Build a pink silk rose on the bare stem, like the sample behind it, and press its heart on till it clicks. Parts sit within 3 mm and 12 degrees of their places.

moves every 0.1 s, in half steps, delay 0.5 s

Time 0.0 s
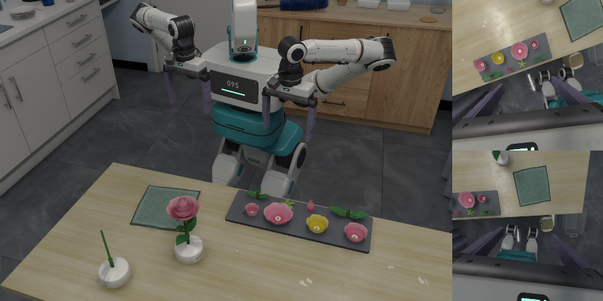C537 R468677545500600500415500552128e429623608 L544684511500600500415500552128e612633538

hold
R500496500 L500496500
R500484500e500484500 L500484500e500484500
R500468500e500466500 L500468500e500468500
R500456500e500458500 L500456500e500458500
R500450500e503458499 L500450500e497456501
R500454500e502458501 L500454500e499456502
R500458500e500458500 L500458500e499458502
R500458500e500460500 L500458500e500458500
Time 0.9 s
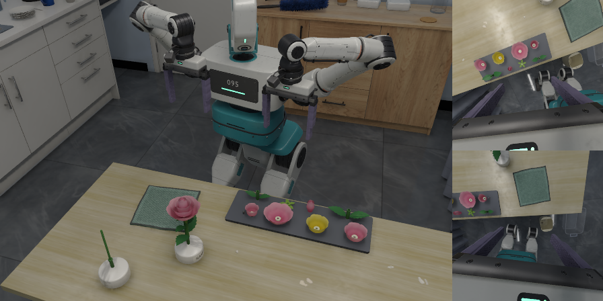C537 R468673545500600500415500552128e429619608 L544680511500600500415500552128e612630538

R500460500e500460500 L500460500e500460500
R500462500e500460500 L500462500e500462500
R500462500e500460500 L500462500e500462500
R500462500e498460499 L500462500e501462498
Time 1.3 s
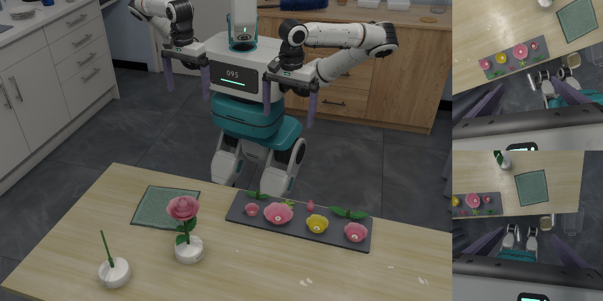C537 R468663545500600500415500552128e430610608 L544669511500600500415500553128e612620538

R500470500e496460500 L500470500e503462497
R500482500e496472500 L500482500e503474499
hold
L500500500
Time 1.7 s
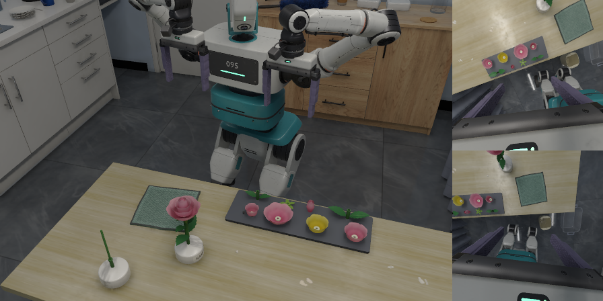C537 R468654545500600500415500552128e430601608 L544660511500600500415500552128e612611538

hold
hold
B499500500
R500500500 B491500500
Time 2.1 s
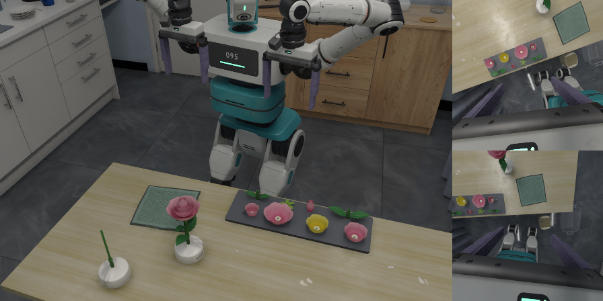C537 R468650545500600500415500552128e429595608 L544656511500600500415500552128e612606538

B476500500
B461500501
B451500501
B449500501
B454500501
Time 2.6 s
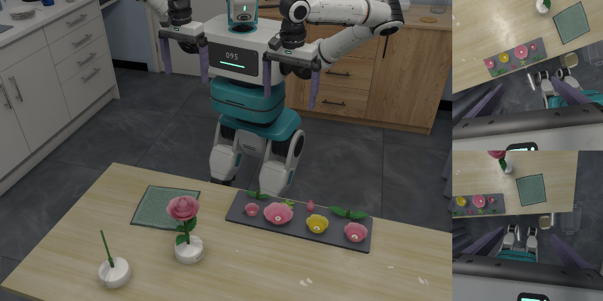C537 R468650545500600500415500552128e430596609 L544656512500600500415500552128e613606539

B465500501
B480500500
B496500502
B506500509
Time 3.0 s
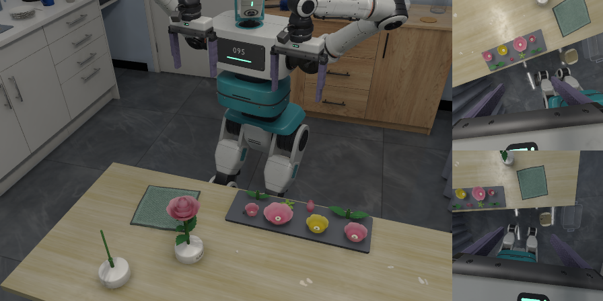C537 R478650560500600500415500552128e440596625 L554656527500600500415500552128e623606556

B511500520
B514500530
B517501540
R501500498 B521501549
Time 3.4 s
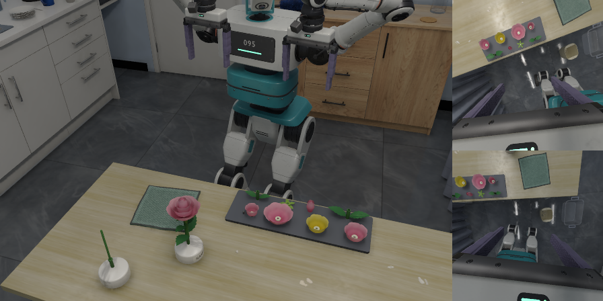C537 R485650572500600500415500552128e446595634 L561656539500600499415500552128e629606565

L503500499 B525501556
B528501563
R501500498 B530502569
B532503574
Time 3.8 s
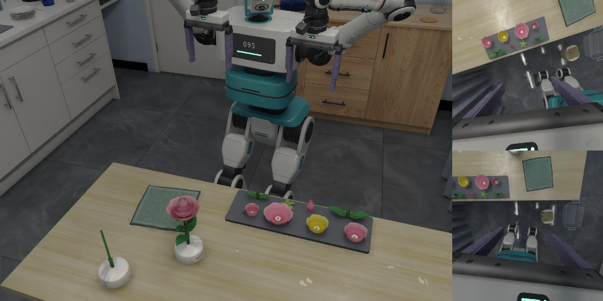C537 R487650563500600500411500546128e444596621 L566656536500600500411500546128e633606568

B533503576
B534502578
B534502578
B534503578
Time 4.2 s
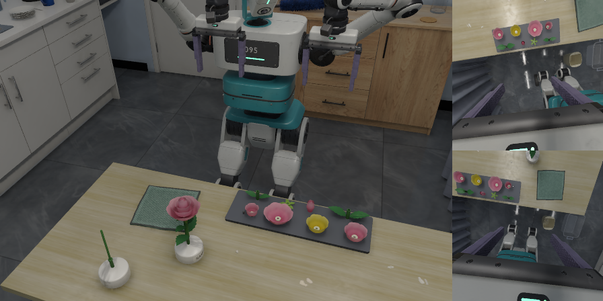C537 R498650545500600500404500529128e445596592 L580656532500600500404500529128e641606576

R502500501 B533503575
B531502571
B529502566
L499500502 B526501560
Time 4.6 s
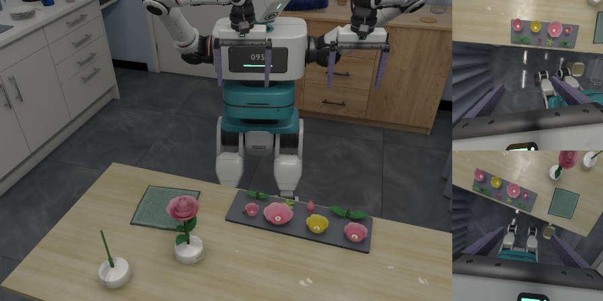C537 R517650524500600500400500506128e455596558 L599656531500600500400500506128e648606588

B523501552
B519501543
B515501534
R497500501 L498500499 B510500525
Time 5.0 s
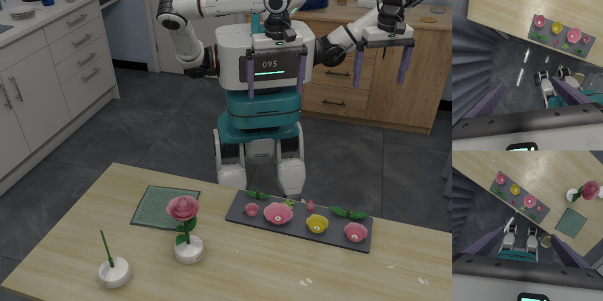C537 R539650509500600500401500483128e470596529 L618656535500600500401500483128e652606601

B506500515
L498498499
R498498499
hold
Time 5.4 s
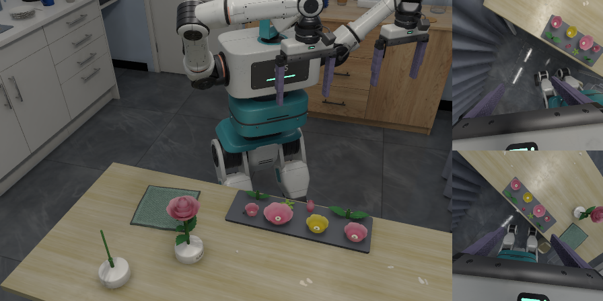C537 R555650502500600500405500469128e483596513 L630656539500600500405500469128e653606609

hold
hold
R509520495500510500460 L486500514
R516544492500520500460 L471500529
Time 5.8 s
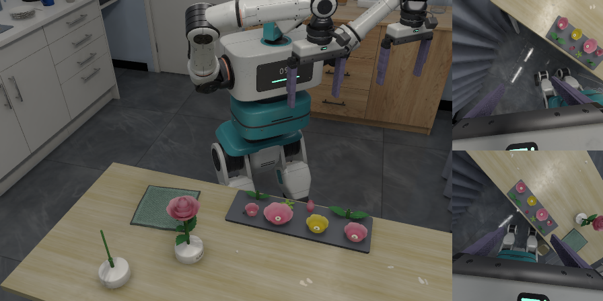C537 R559650501500600500406500465128e485596510 L632656541500600500406500465128e653606611

R526562489500528500460 L462500536
R531572487500532500500e525510491 L460500540
R532580485500534500460e529512492 L465500533
R532580485500536500460e532514489 L476500523
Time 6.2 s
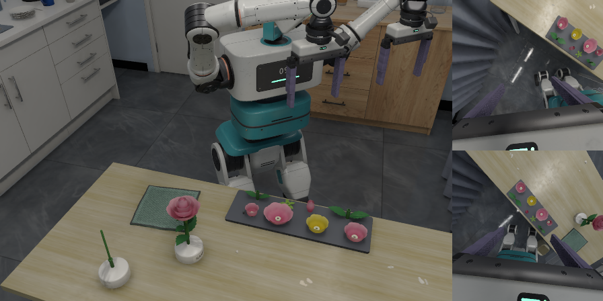C537 R559650501500600500406500466128e486596509 L632656541500600500406500465128e653606612

R533578483500536500460e534516490 L489500511
R533578483499536497500 L497500503
R533578483499536497500
R532580485500536500500
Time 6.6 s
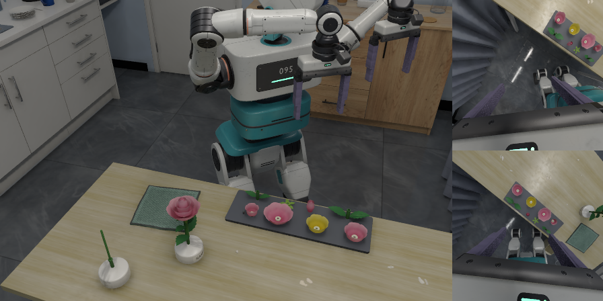C537 R566667498499600500400499491088e491598507 L623656550500600499406500465128e652607617

R532580485500536500500 L500500500
R532578485498536499500e545526497
R532578485499536497500e546528499
R535578484499536497500e546534497
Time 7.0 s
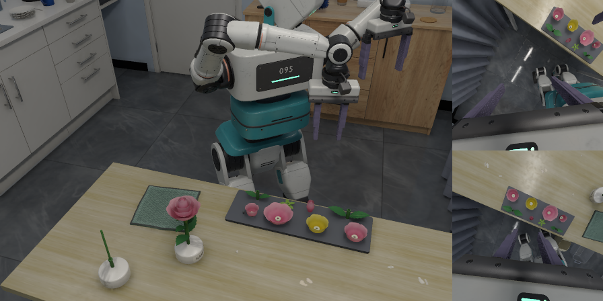C537 R572682495500600500401500516048e500603504 L621656551500600500406500465128e652607617

R533578483500534500500e546542493
R532578485500534500500e538558481
R532578485498536499500e529574471
R532576485498536499500e523580470
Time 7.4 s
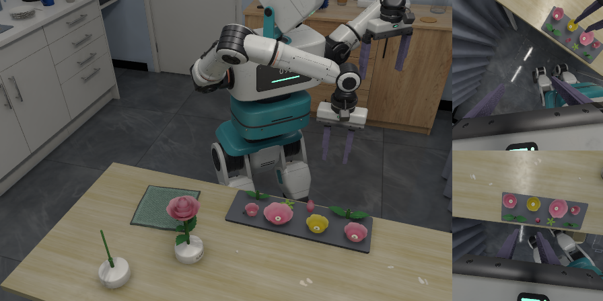C537 R579700491499600500409499542048e510610503 L621656551500600500406500465128e652607617

R529568486499530497500e521576476
R524558488499526497500e520558489
R516540492498518499500e515540495
R510524496498512499500e508526497
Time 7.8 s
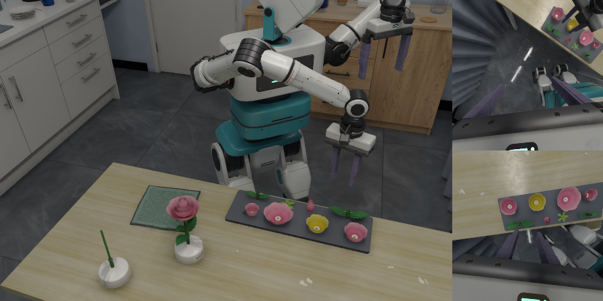C537 R586717488499600501424499565048e519623499 L621656551500600500406500465128e652607617

R505512498
hold
hold
hold
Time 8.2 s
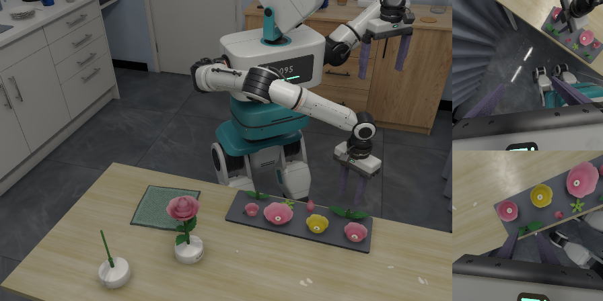C537 R592731485500600500441500580048e524636496 L621656551500600500406500465128e652606617

hold
hold
hold
R497522503502500501477
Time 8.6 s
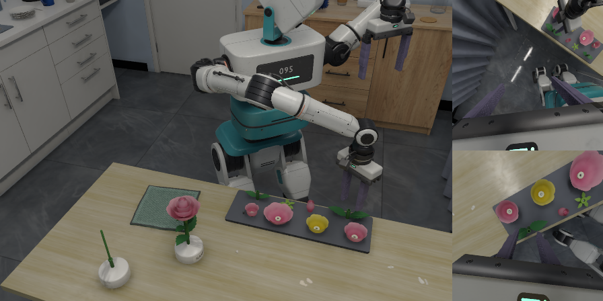C537 R593734485500600500443500582048e524638496 L621656551500600500406500465128e652607617

R496544505e501534492
R498548504e497540490
R499538502e499532493
R500522500e501516498
hold
R500500500
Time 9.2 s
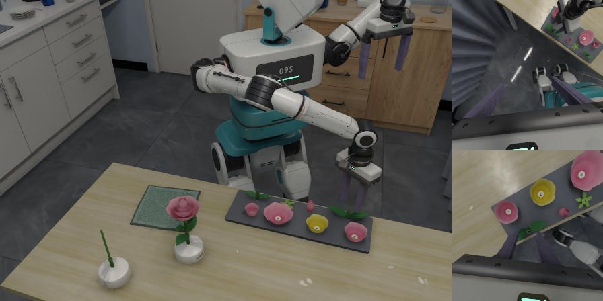C537 R592738485500600501443499582048e524642495 L621656551500600500406500465128e652607617

R500500500500500500484
hold
hold
hold
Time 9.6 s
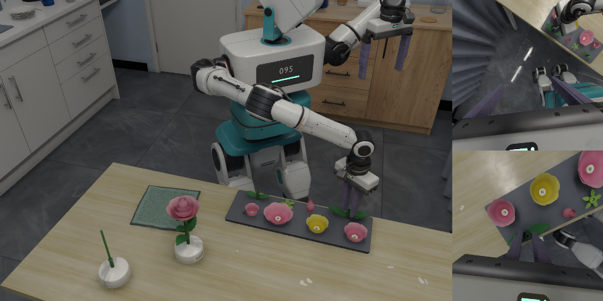C537 R592744485500600501443499582025e524646494 L621656551500600500406500465128e652607617

R500500500500500500497
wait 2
R498480499
R493458497
R475440492498498499500
R455432488500496500500
R434428482500496500500
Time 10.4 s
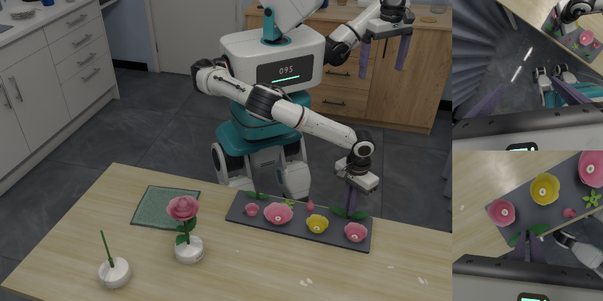C537 R592744485500600501443499582010e524646494 L621656551500600500406500465128e652607617

R422432479500494500500
R417436477
R413440475502496501500e412454492
R409444474502494501500
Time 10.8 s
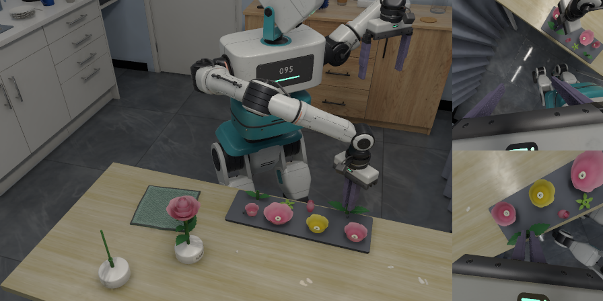C537 R589734484500600500443500582010e517637492 L621656551500600500406500465128e652607617

R407446473501494503500
R408450471501496503500
R407452473501496503500
R405454472501494503500e412484514
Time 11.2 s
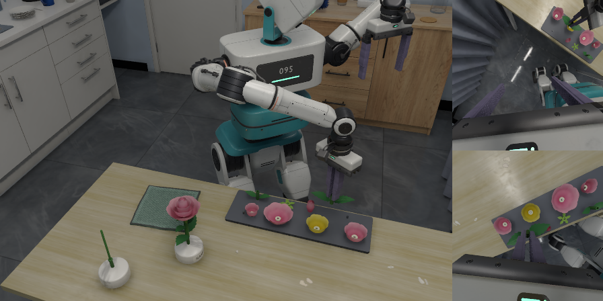C537 R571719479501600499440501580010e498625489 L621656551500600500406500465128e652607617

R404454472501494503500e414488519
R404458472501496503500e416494522
R404460472500496500500e417500524
R404460472500494500500
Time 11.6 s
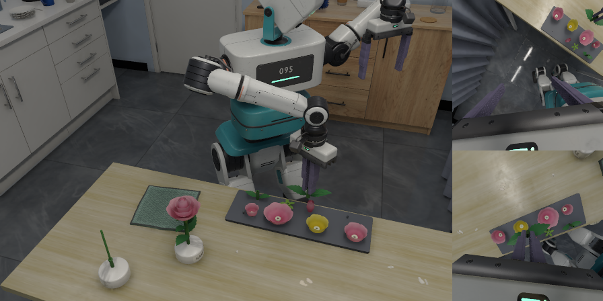C537 R551707474501600500437501577010e477620490 L621656551500600500406500465128e652607617

R402462471
R402466471501496503500
R400468470501494503500e440512530
R400468470499494502500
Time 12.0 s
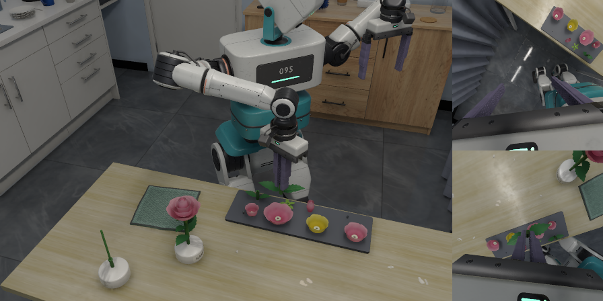C537 R527696467501600500433501575010e457619495 L621656551500600500406500465128e652607617

R399470472499496502500
R398474469499496502500
R398476469499496502500
R398478469499496502500e469514524
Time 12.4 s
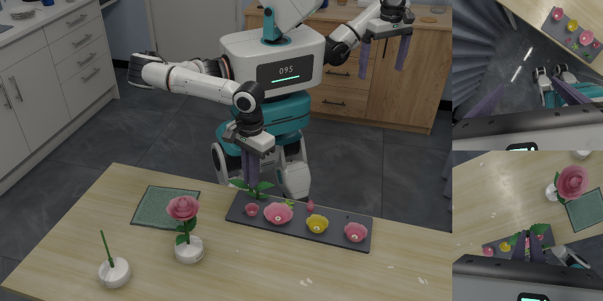C537 R506688461501600501430500572010e442622501 L621656551500600500406500465128e652607617

R398480469501496503500
R398484469501494503500
R396488469499494502500
R394492468499496502500
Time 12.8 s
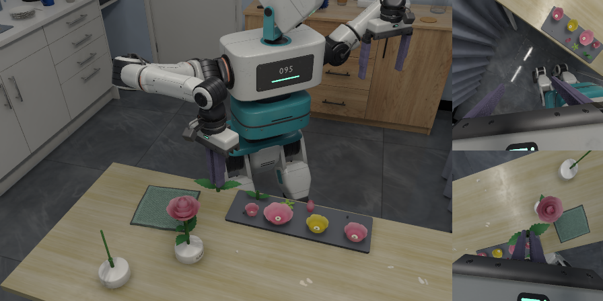C537 R486683455501600500428501569010e430628507 L621656551500600500406500465128e652607617

R394496468499496502500e491506507
R396502469498496504500e496500505
R396508469498496504500
R399514467499494502500
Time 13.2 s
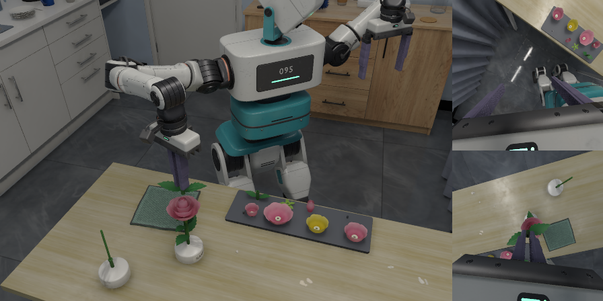C537 R463679449501600501425500566010e425631511 L621656551500600500406500465128e652607617

R402520469
R418522473498496504500
R439520480
R461514484
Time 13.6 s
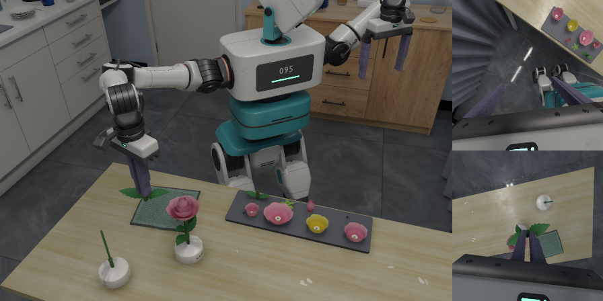C537 R440679442501600501423500564010e424633512 L621656551500600500406500465128e652607617

R474510489497498501500
R480508492
R483508493
R491506496
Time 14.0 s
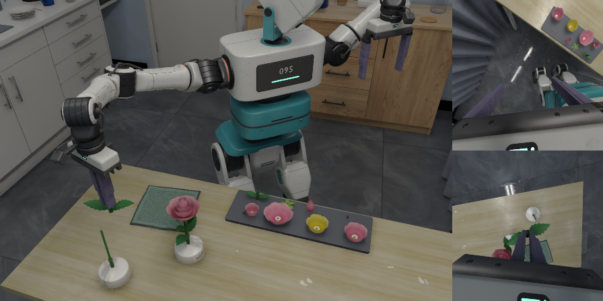C537 R421683437501600501421500561010e426634508 L621656551500600500406500465128e652607617

hold
hold
hold
hold
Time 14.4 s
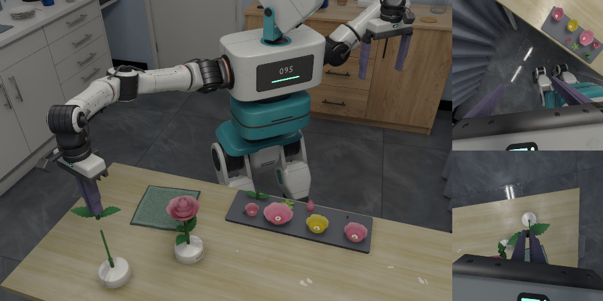C537 R415685435501600500420501560010e428635507 L621656551500600500406500465128e652607617

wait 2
R502524505502500501500
R504548510
R503552510
R501542507
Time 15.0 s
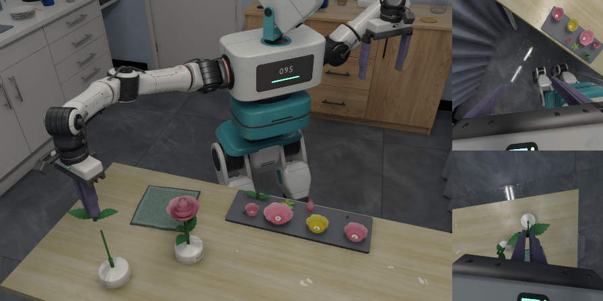C537 R414686435500600500420500560010e428635507 L621656551500600500406500465128e652607617

R501532503
R500524500
R500514500
hold
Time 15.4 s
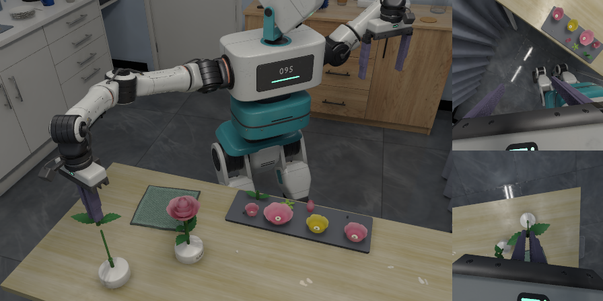C537 R415694436500600501420500560010e424639509 L621656551500600500406500465128e652607617

hold
hold
R500526500
R500554500e491528501
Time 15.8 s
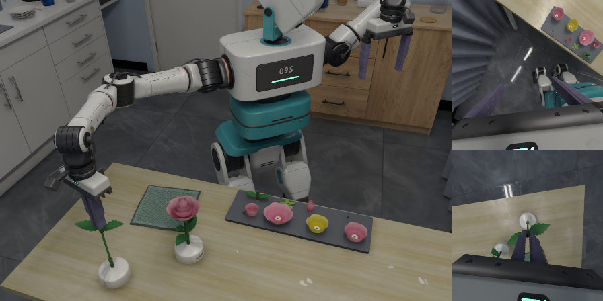C537 R415699436500600501420500560010e423641510 L621656551500600500406500465128e652607617

R498572499
R500580500
R502580501
R501572498
R500554500
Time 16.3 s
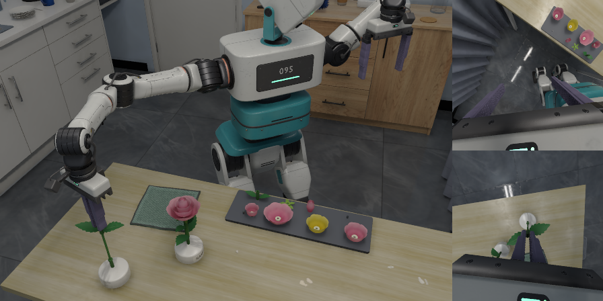C537 R415703437500600501420500560010e422644511 L621656551500600500406500465128e652607617

R500534500
R500516500
hold
hold
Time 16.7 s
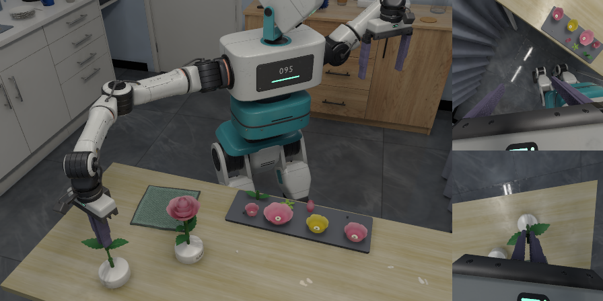C537 R415720437500600501420499561010e421649511 L621656551500600500406500465128e652607617

R500500500500498500512
hold
R500500500500500500500
hold
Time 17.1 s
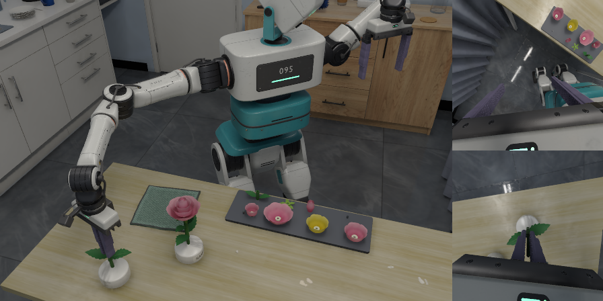C537 R415727437500600501420500561010e421650510 L621656551500600500406500465128e652607617

hold
hold
hold
hold
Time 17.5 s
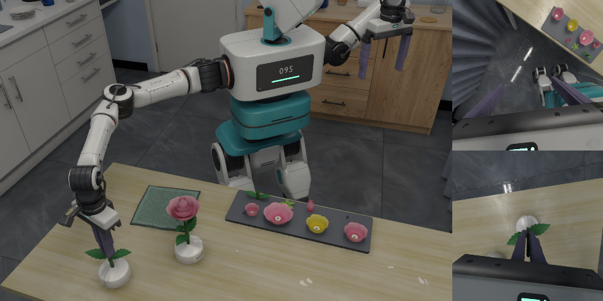C537 R415727437500600501420500560022e421650511 L621656551500600500406500465128e652607617

R500472500
R500442500
R501416498
R500402500
R504396500
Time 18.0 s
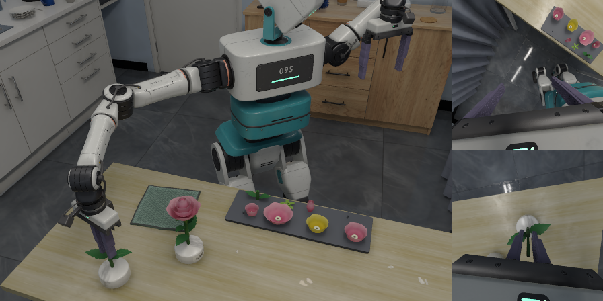C537 R415727437500600501420500560022e421650511 L621656551500600500406500465128e652607617

R512400503500502500500
R542418508502504501500
R573438517502506501500
R592458522500506500500
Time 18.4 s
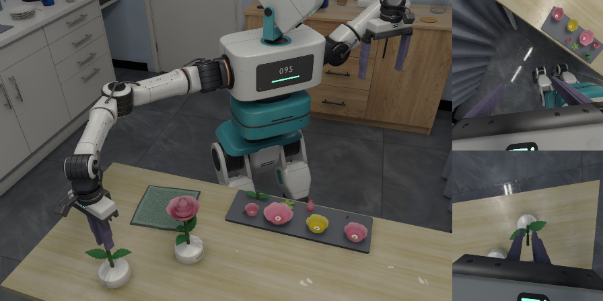C537 R415713436500600500420500560022e421646511 L621656551500600500406500465128e652606617

R599472527500506500503e495492507
R601484533501506498500e498490506
R602492535501506498500
R602498541503508499500
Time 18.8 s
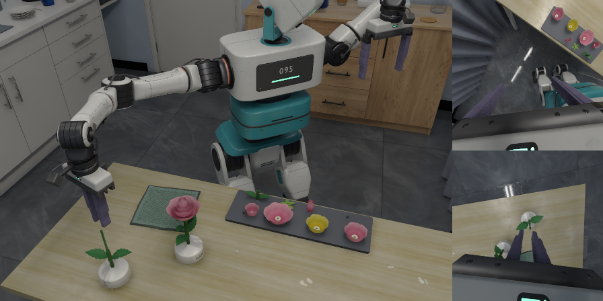C537 R421693438500600500421500562022e422642511 L621656551500600500406500465128e652606617

R600500545503508499500
R599506549501506498500
R596512550502506496500
R594516555502506496500e507490494
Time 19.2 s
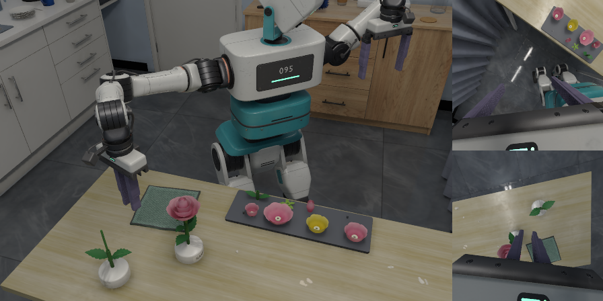C537 R443687444499600500424500565025e421640513 L621656551500600500406500465128e652607617

R593520557501506498500e509486493
R589522562501506498500e513486490
R586528565503506497500
R581532567503506497500
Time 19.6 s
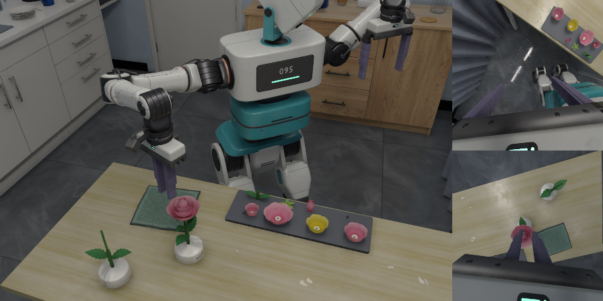C537 R464687454499600500428499569025e422640512 L621656551500600500406500465128e652607617

R578536568501506498500
R575542571501506498500
R569546574502506496500
R564552571503508497500e531486476
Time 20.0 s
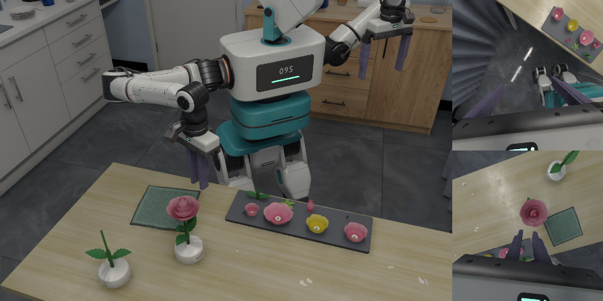C537 R483691466499600500431499572025e425637509 L621656551500600500406500465128e652607617

R561558572503508497500
R558564571501506498500
R550570568501506498500
R543576563501506498500
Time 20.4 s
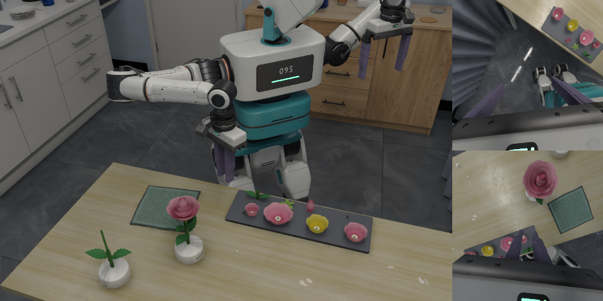C537 R500699481499600499435499576025e430635504 L621656551500600500406500465128e652607617

R539578557502506496500e561510462
R531570545503504497500e552514467
R520558532503504499500e543518474
R511542520
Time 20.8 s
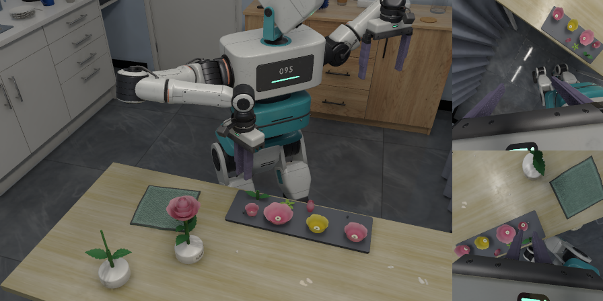C537 R513712497499600499439500579025e441632497 L621656551500600500406500465128e652607617

R508526512
R505520509501502498500
R503518508
R502512505
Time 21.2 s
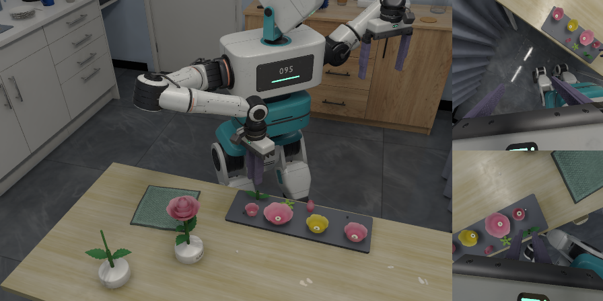C537 R520728508499600501442499581025e453635489 L621656551500600500406500465128e652607617

R502504501
hold
hold
hold
